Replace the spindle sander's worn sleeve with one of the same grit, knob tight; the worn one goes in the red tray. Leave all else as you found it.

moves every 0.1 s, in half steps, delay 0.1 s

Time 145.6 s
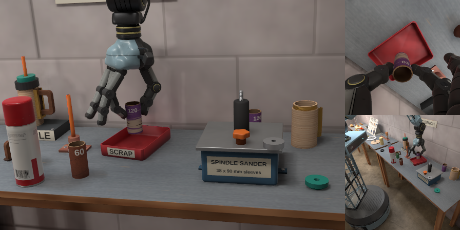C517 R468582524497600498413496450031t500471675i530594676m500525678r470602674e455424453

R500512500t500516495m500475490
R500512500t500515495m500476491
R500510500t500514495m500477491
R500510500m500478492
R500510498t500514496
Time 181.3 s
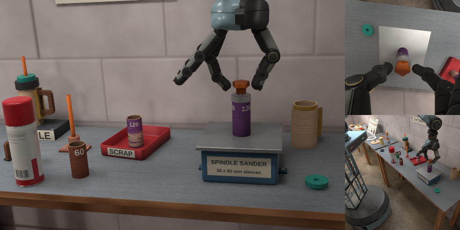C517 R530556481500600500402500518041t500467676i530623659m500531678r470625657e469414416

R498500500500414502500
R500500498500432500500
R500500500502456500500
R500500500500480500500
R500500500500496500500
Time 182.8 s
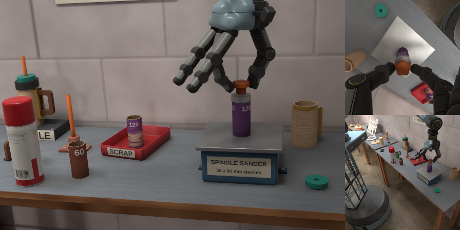C517 R530557481500600500406500466031t500472676i530622659m500527678r470625657e473416410

R498500500500578500500t500513495i500494505m500480493
R500498500500590500500i500492506r500492506
R500498502500596500500t500514496i500491506m500481494r500492506
R500498502500596500500i500494504r500492506
R500498500498596500500i500498501m500482494r500492505
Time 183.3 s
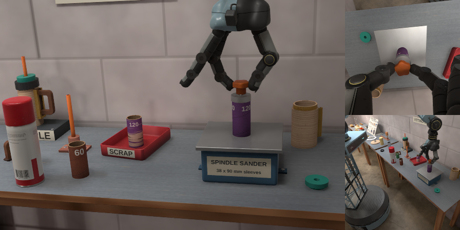C517 R530557481500600501411499545027t500474675i530608670m500524677r470614665e468413418

R500498502498596500500r500492505
R498498502500596498500r500492505
R500500502500596498500r500492505
R500500502500598500500i500505497r500492504e471498548
R500500502500600500500
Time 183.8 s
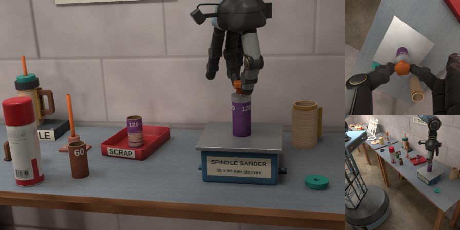C517 R531557481500600500482500598027t500473676i530603673m500524677r470602673e461411429

R500498502500600500500
R500498502500600500500t500514495r500496502
R500500502498600500500
R500500502498598500500
R500500502500596500500
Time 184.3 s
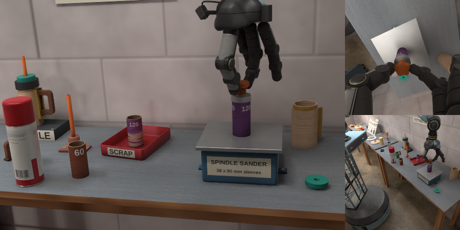C517 R531557480500600500570500571027t500473676i530608670m500523677r470595676e454412440

R500498502500596498500
R500498502500596498500
R500500502500596500500
R502498502500596500500
R502498502500596500500
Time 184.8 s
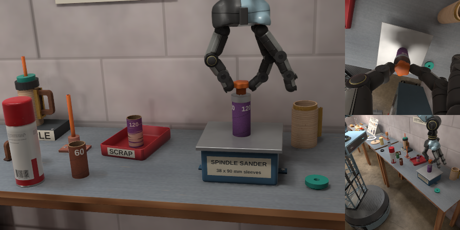C517 R531557480500600500600500496027t500473676i530608670m500523677r470594677e448414450

R502500502500596498500e472518546
R502498502498596498500
R502498502498596500500
R502500502500594500500
R502498500500592498500
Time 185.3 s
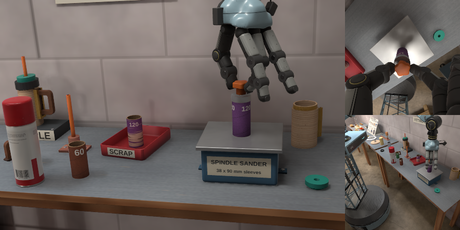C517 R530557480500600500550500413027t500474676i530608670m500524678r470594677e441418462

R502498500500592498500
R502498500500592500500
R502498500500592500500
R500498498500590500500
R500498498500582500500e479526532
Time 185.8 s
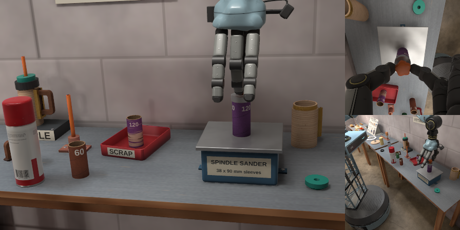C517 R530557481500600500473500404027t500474676i530608670m500524678r470594677e435424470

R500498498500568500500
R500498498498546500500
R500498498500522500500
hold
hold
